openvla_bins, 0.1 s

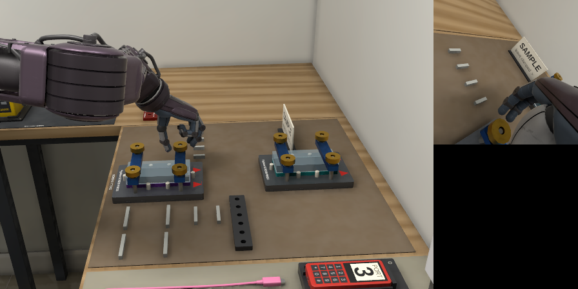R -72 -3 995, 2 88 48, 87 -25 42, 37, tips 12 15 104, 20 64 105, 5 64 105, -9 34 54, -18 33 50. Base. Camera 537, -2 -88 -48

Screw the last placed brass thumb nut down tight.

127 128 128 127 100 113 105 127 125 128 128 129 128 128 129 128 128 128 128 128 128 128 128 128 128
